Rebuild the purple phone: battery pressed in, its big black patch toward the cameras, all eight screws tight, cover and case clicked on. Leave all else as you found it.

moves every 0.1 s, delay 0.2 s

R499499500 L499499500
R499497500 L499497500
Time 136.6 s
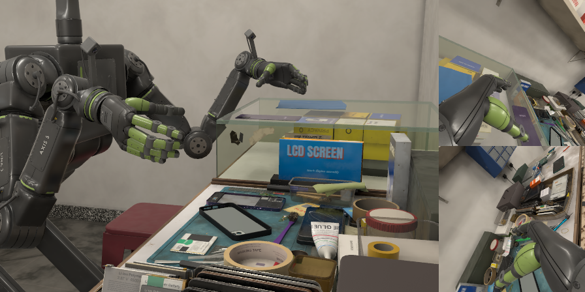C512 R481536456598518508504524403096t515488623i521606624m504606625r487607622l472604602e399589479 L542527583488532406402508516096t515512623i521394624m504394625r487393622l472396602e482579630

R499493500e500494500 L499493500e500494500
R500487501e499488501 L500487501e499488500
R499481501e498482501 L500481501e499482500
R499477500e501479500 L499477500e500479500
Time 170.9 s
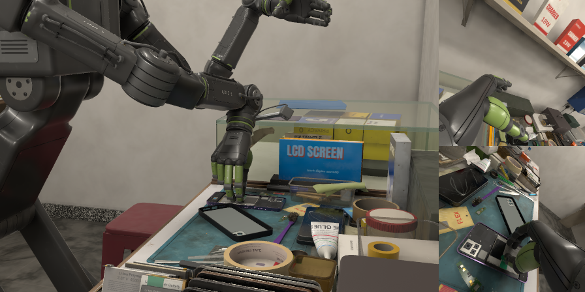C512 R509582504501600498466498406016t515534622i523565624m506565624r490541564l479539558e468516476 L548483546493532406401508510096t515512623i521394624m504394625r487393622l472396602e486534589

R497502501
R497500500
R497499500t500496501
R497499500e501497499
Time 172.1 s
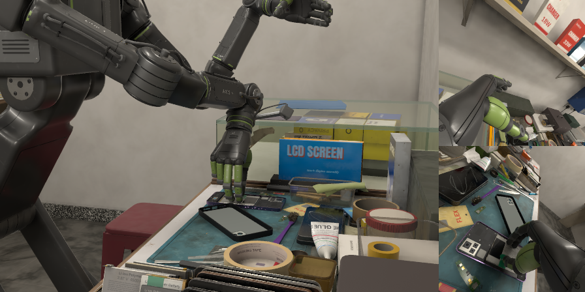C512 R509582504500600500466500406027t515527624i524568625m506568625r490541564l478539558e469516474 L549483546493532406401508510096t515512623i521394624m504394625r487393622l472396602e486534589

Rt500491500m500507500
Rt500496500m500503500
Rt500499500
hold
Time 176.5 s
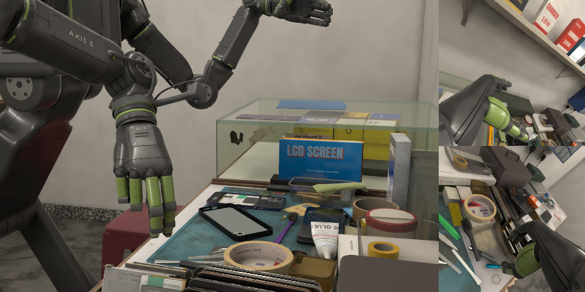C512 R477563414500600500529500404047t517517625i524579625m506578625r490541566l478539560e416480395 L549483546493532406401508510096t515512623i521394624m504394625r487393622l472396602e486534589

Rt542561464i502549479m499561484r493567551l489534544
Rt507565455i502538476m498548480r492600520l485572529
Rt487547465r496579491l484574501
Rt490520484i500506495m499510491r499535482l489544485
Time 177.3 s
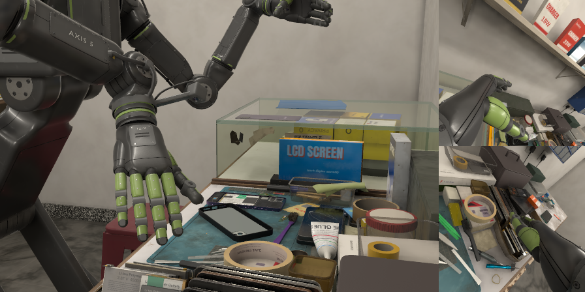C512 R477563414500600500529500404026t560600577i525636605m504647608r483639603l462618590e416480395 L549483546493532406401508510096t515512623i521394624m504394625r487393622l472396602e486534589

Rt468456497i498443503m502432452r507423454l515426474
Rt475468494m502476460r503465451l510452458
Ri500491498m501496485l506487468
Rt493496495i500497499m500499495l503500488
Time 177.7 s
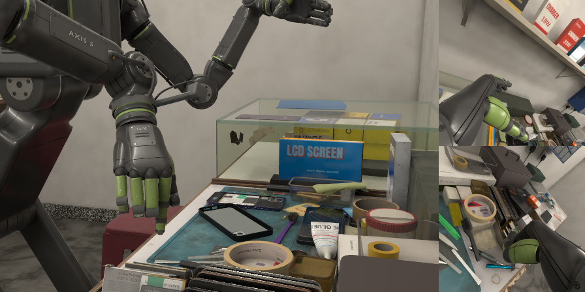C512 R477563414500600500529500404000t529551585i517554626m506545579r490540575l475539573e416480395 L549483546493532406401508510096t515512623i521394624m504394625r487393622l472396602e486534589

R500500501t497498498i500497499r500500497l501501496
R500506505t498498498i501496499m500500499l501500498
R501514511
R502525518
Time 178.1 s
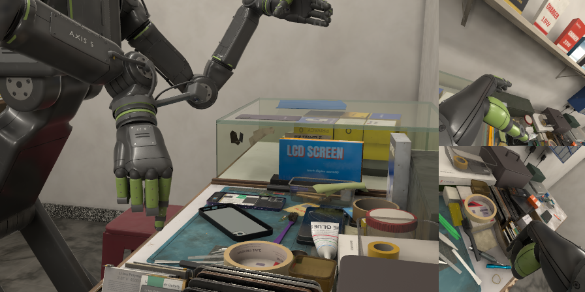C512 R477564415500600500529500404000t522545581i517550625m506544574r490540566l477539560e417481395 L549483546493532406401508510096t515512623i521394624m504394625r487393622l472396602e486534589

R504533524
R504534522e529521513
R502530516e523517512
R499522507
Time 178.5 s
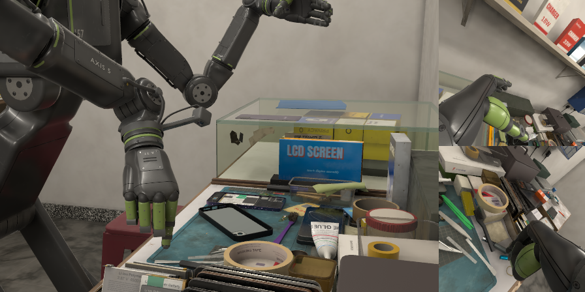C512 R478575422500600500529500404000t521544580i518548625m506544574r490540566l478539560e424486398 L549483546493532406401508510096t515512623i521394624m504394625r487393622l472396602e486534589

R496514501
R494507497
R493502496
R494499496
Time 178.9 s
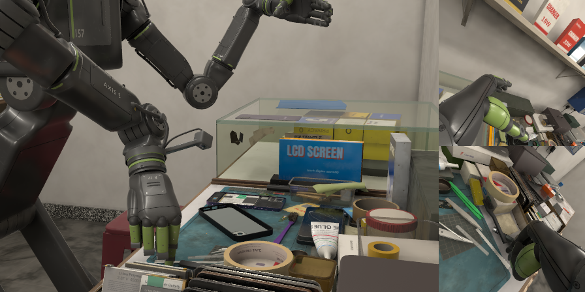C512 R478584425500600500529500404000t521544580i518548625m506544574r490540566l478539560e430492401 L549483546493532406401508510096t515512623i521394624m504394625r487393622l472396602e486534589

R495498497
R499496498
R505494499
R510493500
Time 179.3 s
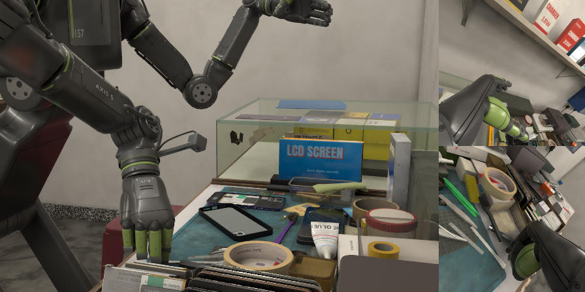C512 R476584423500600500529500404000t521544580i518548625m506544574r490540566l478539560e428492400 L549483546493532406401508510096t515512623i521394624m504394625r487393622l472396602e486534589

R512495500
R511497501
R510498502
R508499504
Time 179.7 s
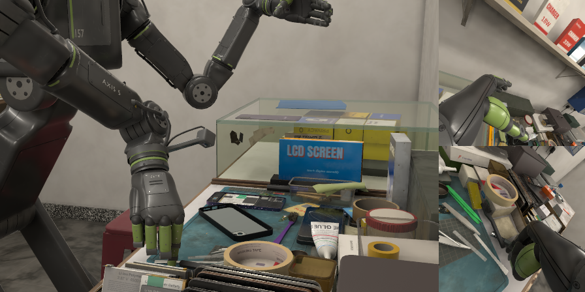C512 R481583423500600500529500404000t521544580i518548625m506544574r490540566l478539560e430491401 L549483546493532406401508510096t515512623i521394624m504394625r487393622l472396602e486534589

R505499506
R503499508
R503499508e510500505
R504499508
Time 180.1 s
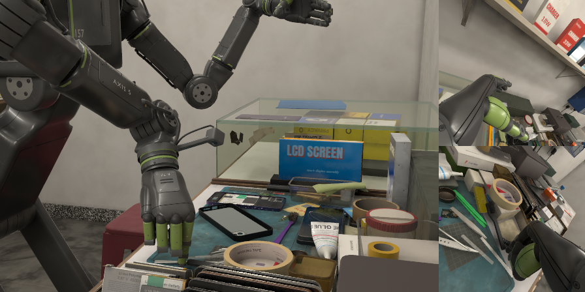C512 R484582425500600500529500404000t521544580i518548625m506544574r490540566l478539560e433492402 L549483546493532406401508510096t515512623i521394624m504394625r487393622l472396602e486534589

R504499508
R499497506
R492493502
R489485491
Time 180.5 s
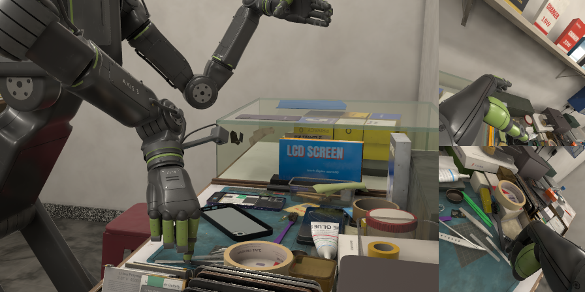C512 R485582428500600500529500404000t521544580i518548625m506544574r490540566l478539560e436492404 L549483546493532406401508510096t515512623i521394624m504394625r487393622l472396602e486534589

R489478480
R492477476
R495480477
R497487485
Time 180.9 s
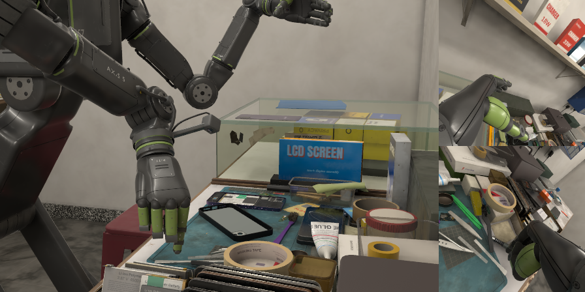C512 R481576423500600500529500404000t521544580i518548625m506544574r490540566l478539560e430489400 L549483546493532406401508510096t515512623i521394624m504394625r487393622l472396602e486534589

R499494495
hold
hold
hold
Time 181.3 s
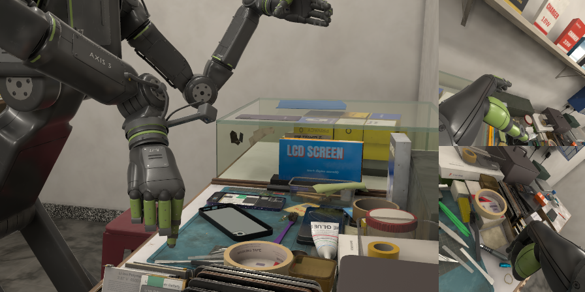C512 R480571418500600501529501404000t521544580i518548625m506544574r490540566l478539560e423485397 L549483546493532406401508510096t515512623i521394624m504394625r487393622l472396602e486534589

Rt500500505i499506502
Rt498495524i497523504
Rt496473541i497543502
Rt495449536i499549498l501500500
Rt496453518i500537495
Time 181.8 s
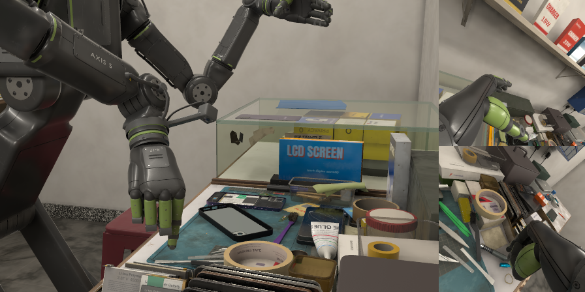C512 R480571418500600500529500404000t521544589i517555627m506544574r490540566l478539560e423485398 L549483546493532406401508510096t515512623i521394624m504394625r487393622l472396602e486534589

Rt498469501
Rt499488497
hold
hold
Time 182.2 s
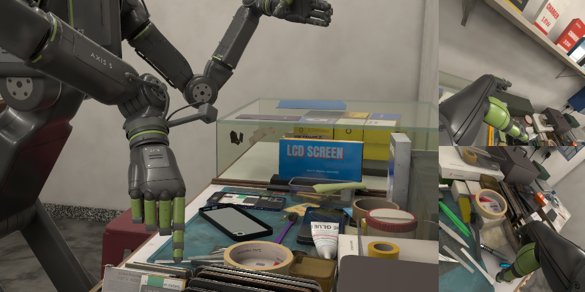C512 R480572418500600500529500404068t515491624i515604624m506544574r490540566l478539560e423485398 L549483546493532406401508510096t515512623i521394624m504394625r487393622l472396602e486534589

R499500500499501501500t500509501i500494501
R499502500499502502500t500516500i500488501e509499503
R499503500499502502500t500516496i500488501
R498503500499501502500t500514489i500492498
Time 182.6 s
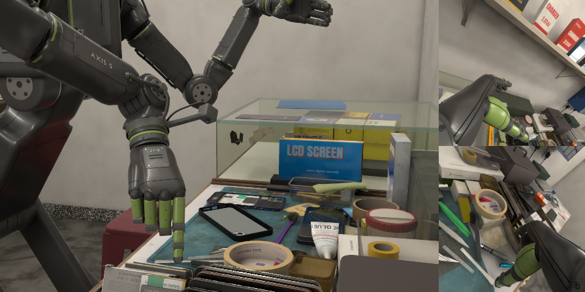C512 R480572418500600500528500404068t515491623i515602625m506544574r490540566l478539560e424485398 L549483546493532406401508510096t515512623i521394624m504394625r487393622l472396602e486534589

R498503500500501503500t501512484i500491489
R498503500500502503500t501511487i501489482
R498502500499502502500t501513493i501490485
R498503500499501502500i501491493
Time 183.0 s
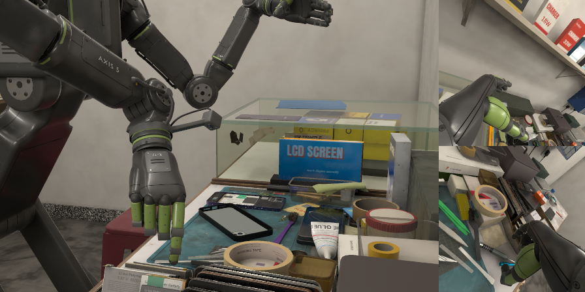C512 R480574417495600499526501403035t516514611i515583619m506544574r490540566l478539560e427485399 L549483546493532406401508510096t515512623i521394624m504394625r487393622l472396602e486534589

R499503500499501503500t500504499i501490498
R499503501499502503500i501494500
R498503501t500499500i501496500
R498503500500501502500i500499500
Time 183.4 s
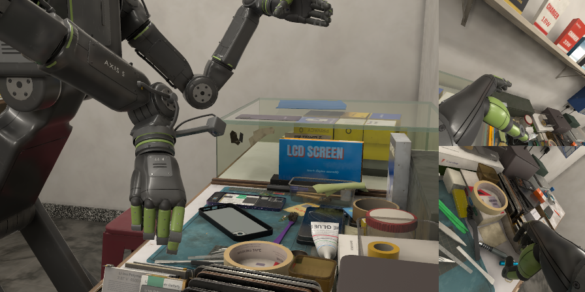C512 R479575417492600498524500403019t517524606i517572608m506544574r490540566l478539560e429486400 L549483546493532406401508510096t515512623i521394624m504394625r487393622l472396602e486534589

R498503499499502503500
R498502500499502503500t500503499i500496498m500500499r500501499l501501499
R498503501t500502500i500500499m500500501r500501500l501500500
R499503500499501502500t500503499i500497499m500500499r500500499
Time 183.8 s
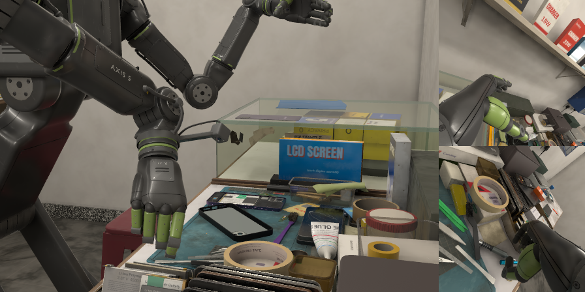C512 R479577417487599497521500402018t517523606i517569608m506544574r490540566l478539559e431487401 L549483546493532406401508510096t515512623i521394624m504394625r487393622l472396602e486534589

R498503500499502503500t500500501i499502501m500500501r500500501
R498502500i500501501
R499501500500501501500
hold
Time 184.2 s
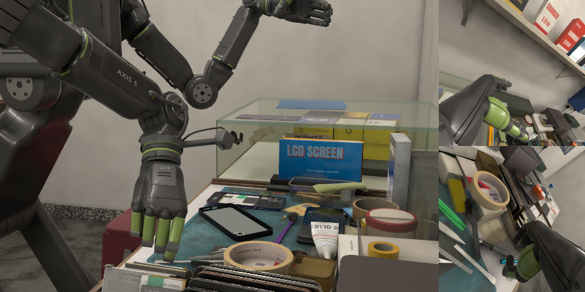C512 R478579417484599497519500402015t517526606i517567607m506544574r490540566l479539559e433488402 L549483546493532406401508510096t515512623i521394624m504394625r487393622l472396602e486534589

R499499501
hold
R499500500
R500503500500499500500
R500507501
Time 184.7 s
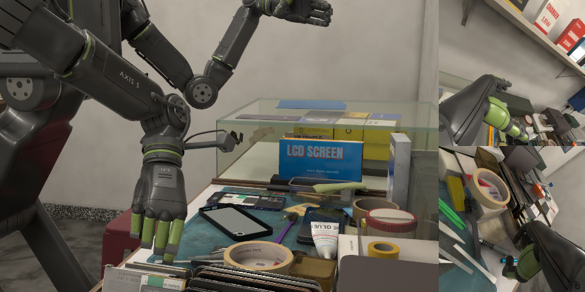C512 R478579417483599497518500402016t517525607i517568608m506543575r490540566l479539560e433489402 L549483546493532406401508510096t515512623i521394624m504394625r487393622l472396602e486534589

R500513501500498500500
R500518501
R499518501e508508506
R499513500
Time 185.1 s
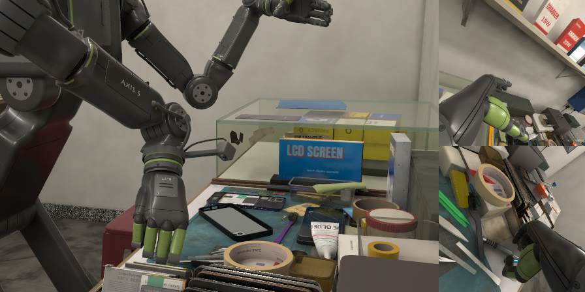C512 R478585417483598497520500402016t517525607i517568608m506543575r490540566l479539560e434492403 L549483546493532406401508510096t515512623i521394624m504394625r487393622l472396602e486534589

R499508500
R498504500
R499501501
hold
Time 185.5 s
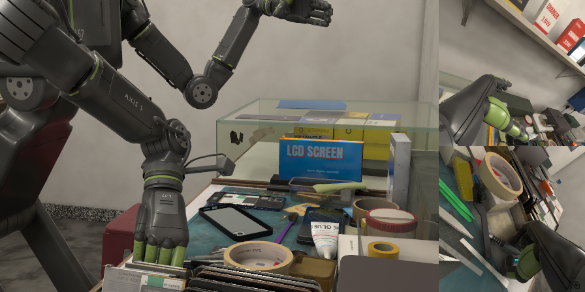C512 R478589417483599497520500402016t517525607i517568607m506543575r490540566l479539560e436493404 L549483546493532406401508510096t515512623i521394624m504394625r487393622l472396602e486534589

hold
Rt501505500i500496501
hold
Ri501496501
Rt500502500i500496501
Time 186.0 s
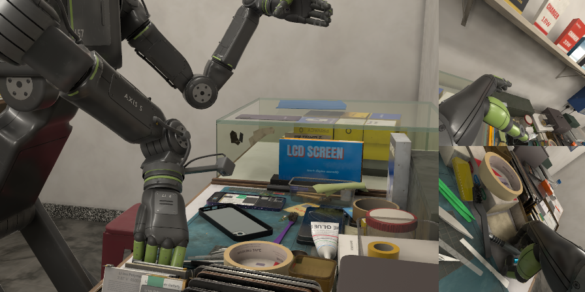C512 R478589417483599496520500402011t517528607i517565607m506543575r490540566l479539560e436493404 L549483546493532406401508510096t515512623i521394624m504394625r487393622l472396602e486534589

Rt500502500i500496501
Rt500498500i500496501
Rt500496500i501496501
Ri501496501
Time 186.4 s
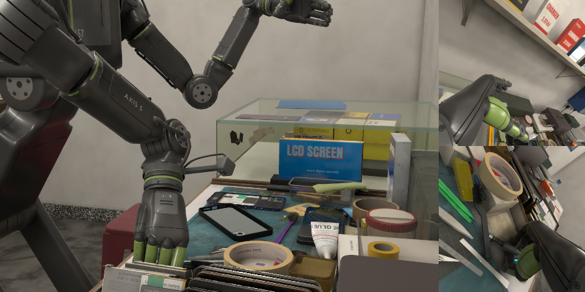C512 R478589417484599496520500402007t517531607i518562607m506543575r490540566l479539560e436493404 L549483546493532406401508510096t515512623i521394624m504394625r487393622l472396602e486534589

Ri500496501
Ri500496501
Ri500496501
Ri500495501
